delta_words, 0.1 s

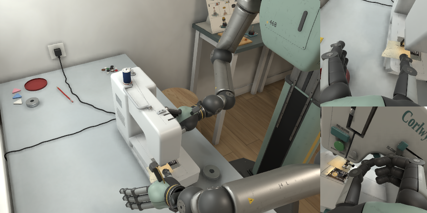R 9 633 644, -83 7 -55, -48 -58 66, 0, tips 0 -1 146, 23 11 108, 0 11 108, -23 11 108. L -33 693 472, -50 60 62, 78 -1 63, 126, tips 0 76 145, 23 -74 147, 0 -74 147, -23 -74 147. Base. Camera 1553, 1 63 78, 100 -1 0

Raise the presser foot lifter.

R left 1 away 1t500501500i500500500m500500500r500500500 L left 5 down 2 away 4 tipaway 0 B500500500
